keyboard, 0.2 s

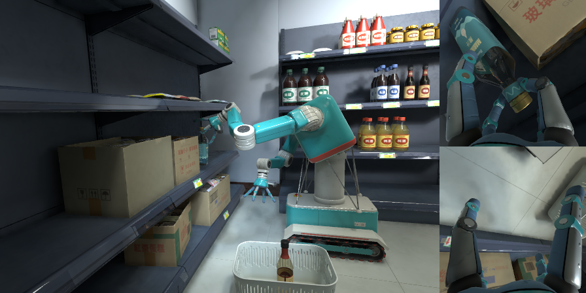R 205 511 1431, -20 93 -30, -52 -37 -77, 126, tips 0 -73 123, 95 0 110, 0 72 123, -95 0 110. L -103 106 1456, -81 54 21, -26 0 -97, 22, tips 0 18 122, 76 0 121, 0 -17 123, -76 0 121. Camera 772, -1 13 99, 100 4 0

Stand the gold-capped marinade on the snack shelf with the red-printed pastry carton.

L> a24 f2 w14 x14
